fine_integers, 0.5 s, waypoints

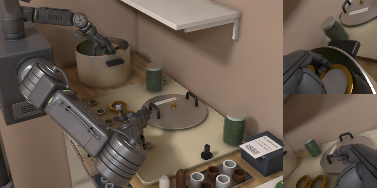R 373 -80 123, -8 94 -34, 100 8 0, 81, tips 12 -19 99, 18 98 99, 3 99 100, -11 99 97, -23 94 81. L 476 409 134, 0 0 -100, -86 51 0, 72, tips 13 2 104, 20 -83 105, 5 -83 105, -8 -36 47, -18 -35 43. Base. Camera -91 -1122 832, 39 78 -49, 89 -46 -3
37328,-8034,12283,-13895,-15100,-9684,8060,1250,-1905,9866,1775,9837,9912,285,9884,9971,-1097,9899,9709,-2324,9415,8120,47600,40895,13405,15580,-27233,11,7233,1289,204,10415,2023,-8294,10517,506,-8284,10503,-819,-3606,4659,-1826,-3469,4272,0,0,0

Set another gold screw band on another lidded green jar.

37321,-8097,12281,-13891,-15096,-9689,8060,1244,-1919,9858,1779,9864,9894,286,9960,9972,-1090,9850,9708,-2378,9601,7953,46781,36995,18852,15564,-27238,-5,8060,1279,745,10403,2031,-8727,10515,511,-8694,10511,-816,-3381,5307,-1830,-3269,4802,-6,42,3
